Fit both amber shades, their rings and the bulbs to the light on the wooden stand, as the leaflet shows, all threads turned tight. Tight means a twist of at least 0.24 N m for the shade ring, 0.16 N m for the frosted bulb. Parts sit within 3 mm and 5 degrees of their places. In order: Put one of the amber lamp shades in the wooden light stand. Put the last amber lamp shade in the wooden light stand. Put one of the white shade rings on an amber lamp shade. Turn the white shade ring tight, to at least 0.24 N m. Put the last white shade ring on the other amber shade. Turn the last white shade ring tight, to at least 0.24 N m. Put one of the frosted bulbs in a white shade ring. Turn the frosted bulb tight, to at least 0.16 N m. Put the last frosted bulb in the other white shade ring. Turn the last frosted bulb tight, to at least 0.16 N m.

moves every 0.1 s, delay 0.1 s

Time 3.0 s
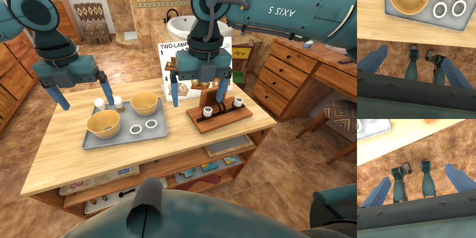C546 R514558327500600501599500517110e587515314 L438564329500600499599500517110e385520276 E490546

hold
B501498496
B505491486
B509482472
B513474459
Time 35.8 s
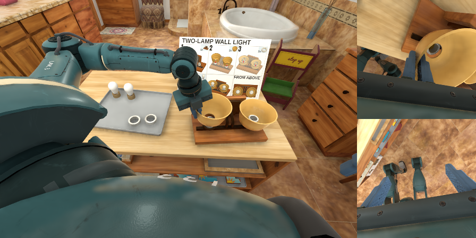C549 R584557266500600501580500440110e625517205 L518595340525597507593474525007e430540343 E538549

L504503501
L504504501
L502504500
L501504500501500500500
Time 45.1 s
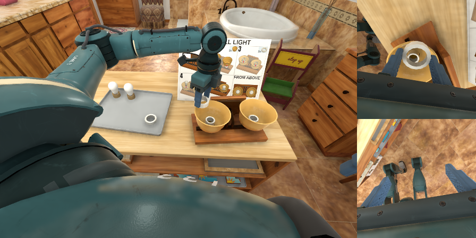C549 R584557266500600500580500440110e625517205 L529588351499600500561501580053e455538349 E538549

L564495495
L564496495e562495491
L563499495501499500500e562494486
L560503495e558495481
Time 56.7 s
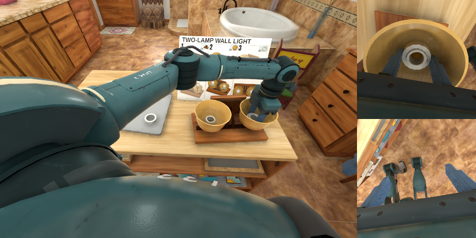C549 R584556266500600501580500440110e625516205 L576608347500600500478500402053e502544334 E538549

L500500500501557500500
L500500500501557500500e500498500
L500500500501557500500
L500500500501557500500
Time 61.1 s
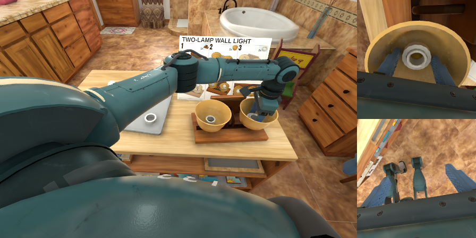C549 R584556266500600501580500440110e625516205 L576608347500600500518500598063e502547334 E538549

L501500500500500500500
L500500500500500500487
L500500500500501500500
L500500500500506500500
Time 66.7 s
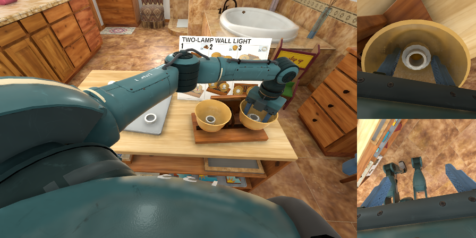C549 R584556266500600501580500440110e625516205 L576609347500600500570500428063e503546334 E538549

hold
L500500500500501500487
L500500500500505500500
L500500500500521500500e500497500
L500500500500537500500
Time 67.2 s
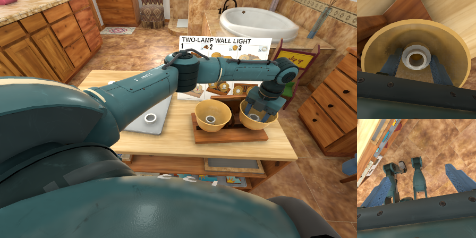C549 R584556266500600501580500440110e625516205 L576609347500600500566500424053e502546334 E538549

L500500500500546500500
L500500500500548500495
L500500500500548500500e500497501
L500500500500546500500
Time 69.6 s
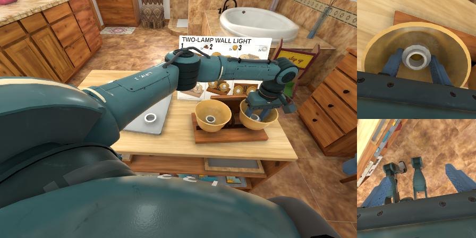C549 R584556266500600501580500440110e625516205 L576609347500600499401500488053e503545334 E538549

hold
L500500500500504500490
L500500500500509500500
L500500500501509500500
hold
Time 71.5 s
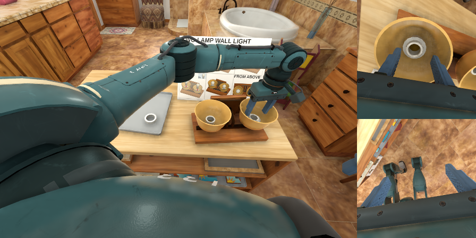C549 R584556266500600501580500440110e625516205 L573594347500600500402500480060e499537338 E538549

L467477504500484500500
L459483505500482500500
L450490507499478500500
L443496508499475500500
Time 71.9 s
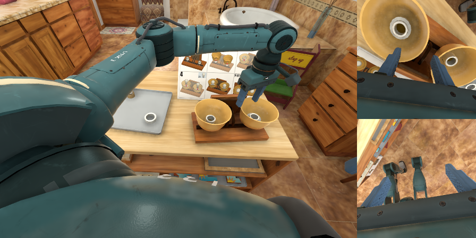C549 R584555266500600501580500440110e625516205 L554585350501600500413501451060e482533345 E538549

L438501508499473500503
L436504508499471500500e437501508
L435505508499470501500
L435505508500470501500
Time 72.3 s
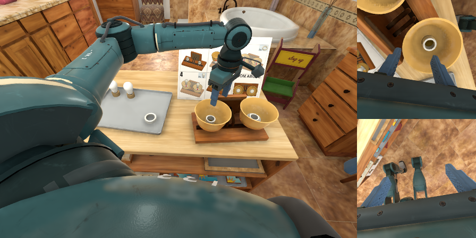C549 R584556266500600501580500440110e625516205 L531587352501600500436501423060e456534349 E538549

L435505508500470500500
L435504509499469500500
L435504509499469500500
L436504508499470501500
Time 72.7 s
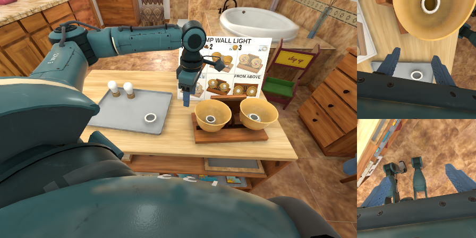C549 R584556266500600501580500440110e625516205 L504588356501600500475500403063e430535343 E538549

L438505508500472501500
L442508507500475500500
L449513507500478500500
L457518506499481500500
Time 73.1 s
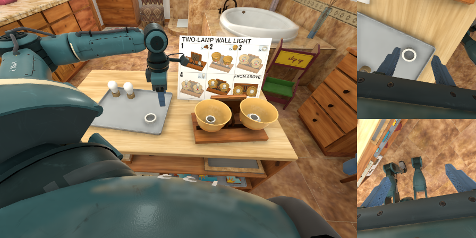C549 R584556266500600501580500440110e625516205 L480592359501600501512501401063e410536331 E538549

L465524504499483501500
L473530504500484501500
L483536503500485500500
L491539502500486500500
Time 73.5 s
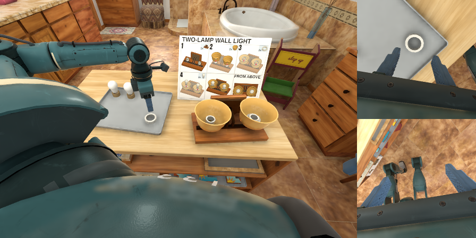C549 R584556266500600501580500440110e625516205 L469604360500600500535500406063e403536325 E538549

L497536501500489500500
L500529500500493500500
L501519500
L500508500
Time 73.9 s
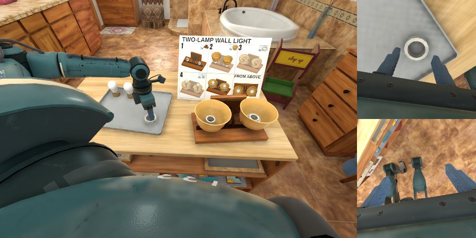C549 R584556266500600501580500440110e625516205 L468616360500600500545500411063e404538327 E538549

hold
hold
hold
L500501501
L501504501
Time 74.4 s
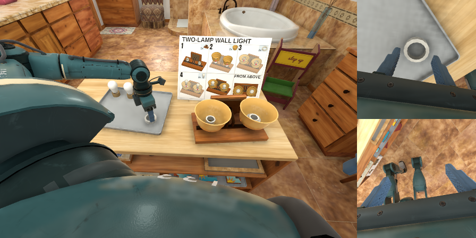C549 R584556266500600501580500440110e625516205 L468617360500600500545500411063e404538327 E538549

L501506500
L501506500
L500505500
L500506500
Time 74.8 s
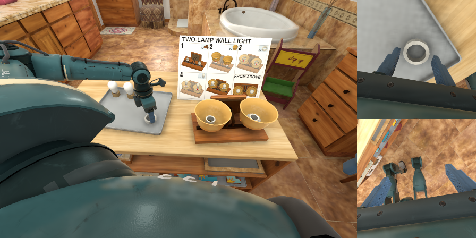C549 R584556266500600501580500440110e625516205 L468619360500600500545500411063e405538327 E538549

L500506500
L500506501
L500506501
L500506500
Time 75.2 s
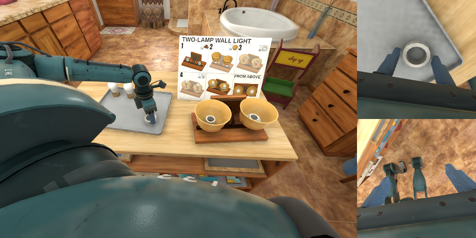C549 R584556266500600501580500440110e625516205 L468622361500600500545500411063e406539328 E538549

L500504499
L500502500
hold
L500500500500500500483
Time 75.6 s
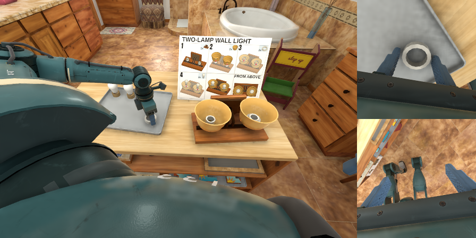C549 R584556266500600501580500440110e625516205 L468623360500600500545500411063e406539328 E538549

hold
hold
hold
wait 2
L501489500500498500490
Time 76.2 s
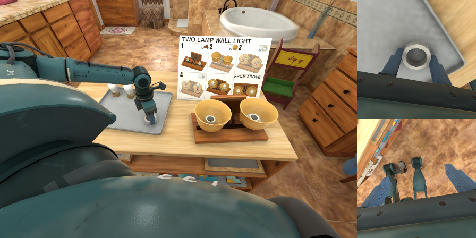C549 R584556266500600501580500440110e625516205 L468623360500600500545500411053e406539328 E538549

L501477500500495500500
L505466498500489500500
L511462496500483500500
L521463494500478500500e507495508
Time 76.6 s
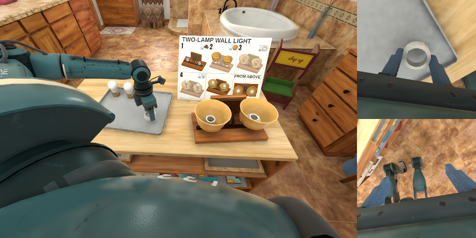C549 R584556266500600501580500440110e625516205 L469612360500600500555500417053e405537327 E538549

L529466493499474500500e514496514
L537470491499471500500e521497519
L541474489500468500500
L544478489500467500500
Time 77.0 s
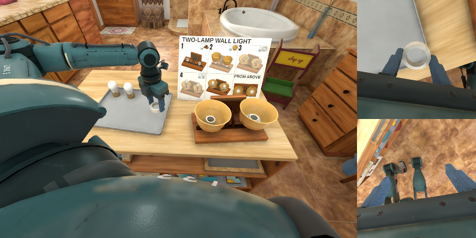C549 R584556266500600500580500440110e625516205 L482599357500600500582500443053e413536334 E538549

L545480489500466500500
L545483489500466499500
L545483489500466499500
L546484488500467499500e543494518
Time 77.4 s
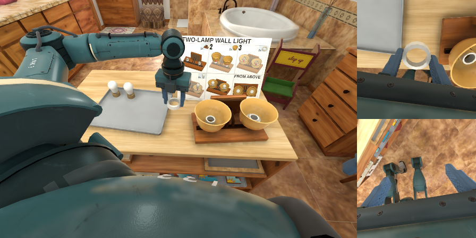C549 R584556266500600501580500440110e625516205 L503590352500600501600500494053e429536343 E538549

L547485488500467499500
L546490489500468499500
L544496489499471499500
L539506490500475500500
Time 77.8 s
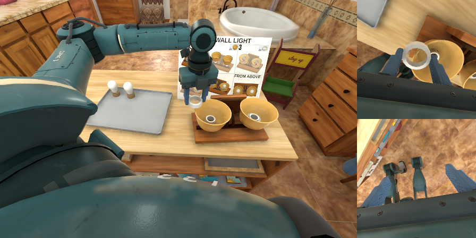C549 R584555266500600501580500440110e625516205 L520585348500600500594500534053e447534348 E538549

L532515492500478500500
L521524495500480499500
L512529497500483499500
L505528499500489499500e503508500
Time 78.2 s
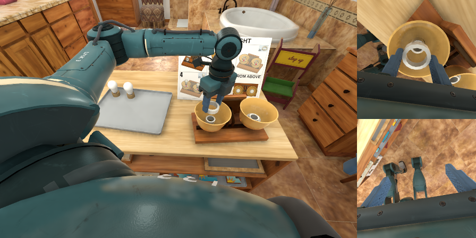C549 R584555266500600501580500440110e625516205 L532592344499600500579500561053e457538349 E538549

L502523500500494500500e501507499
L500512500
hold
hold
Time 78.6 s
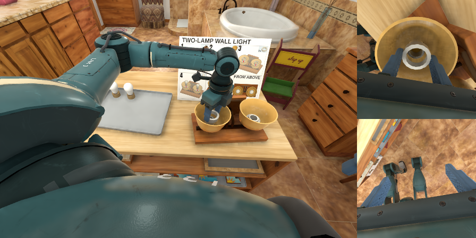C549 R584557266500600500580500440110e625517205 L533602344499600500574500567053e458542348 E538549

hold
hold
hold
L500501501
L499503501
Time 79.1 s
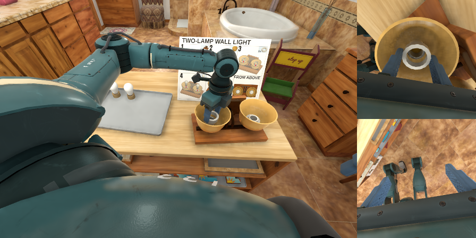C549 R584557266500600501580500440110e625517205 L533602344500600500574500567053e458541348 E538549

L498505500500496499500
L499506500500491499500
L500505500500486499500
L501505500500484500500
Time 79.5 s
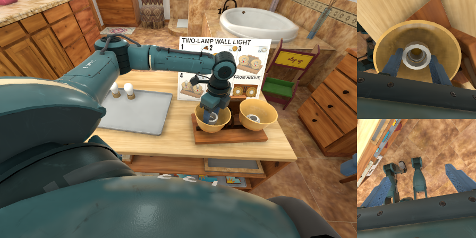C549 R584557266500600501580500440110e625517205 L532604344500600500566500575053e457543348 E538549

L500505500500483500500
L500506500500483500500
L500506501500486500500
L500505501
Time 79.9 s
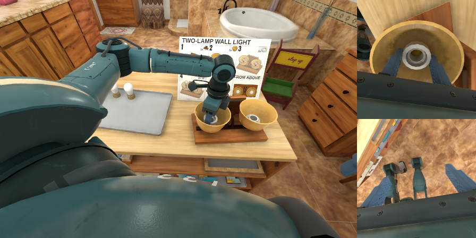C549 R584557266500600501580500440110e625517205 L532606344500600500547500588053e457544348 E538549

L500505500
L500506500
L500505501
hold
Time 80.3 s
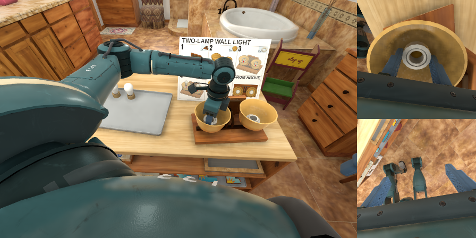C549 R584557266500600501580500440110e625517205 L532607344500600500546500589053e458545348 E538549

L500500500
hold
hold
hold
hold
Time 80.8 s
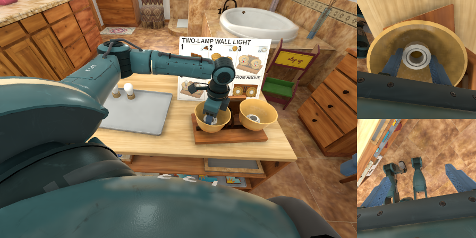C549 R584557266500600501580500440110e625517205 L532607344500600500546500589053e457545348 E538549

hold
L500500501501522500505
L499500501501545500500
L500500501501555500500
L500500501501556500500e500494501
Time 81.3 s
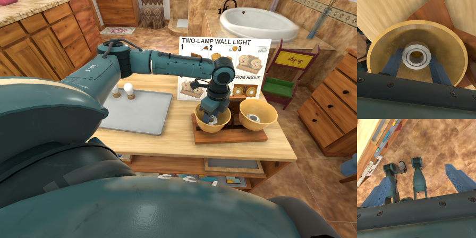C549 R584557266500600501580500440110e625517205 L532607344500600500588500547053e457545348 E538549

L500500501501556500500
L500500501501556500500
L500500501501556500500
L500500501501557501500e502497500
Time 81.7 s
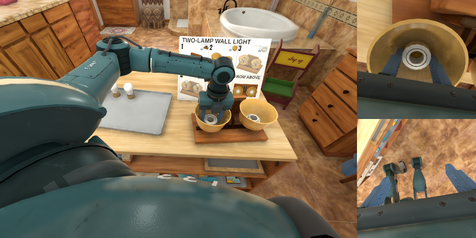C549 R584556266500600501580500440110e625517205 L532607344500600500595500469053e457543348 E538549

L500500501501557501500
L500501501501556500500
L500501501501556501500e502494501
L500501501502557501500
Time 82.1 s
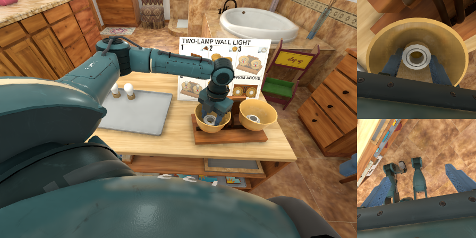C549 R584557266500600501580500440110e625517205 L532608344501600500552499415053e457542348 E538549

L500501501502557501500
L500500501502556501500
L500500501502556501500
L500500501502556500500e502496500
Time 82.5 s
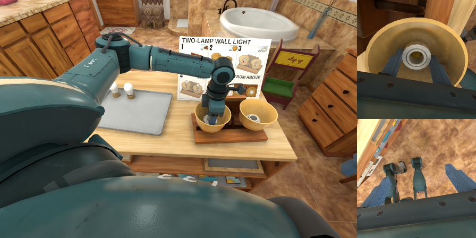C549 R584557266500600501580500440110e625517205 L532608344500600500465500406053e458541348 E538549

L500500500502557500500
L500500500502557500500
L500501500502557500500
L500501500501556500500e501497500
